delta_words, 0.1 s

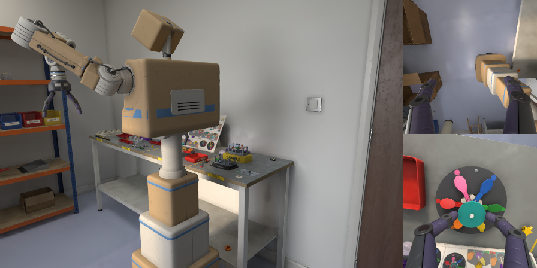R -145 415 1837, 0 100 0, -78 0 63, 51, tips 0 -30 146, 0 37 146. L -624 122 1164, 0 100 0, 70 0 72, 126, tips 0 75 146, 0 -74 147. Base. Camera 501, 0 19 98, 100 1 0

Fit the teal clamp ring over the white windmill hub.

R down 6 close 15t500505499i500493499 B500500500
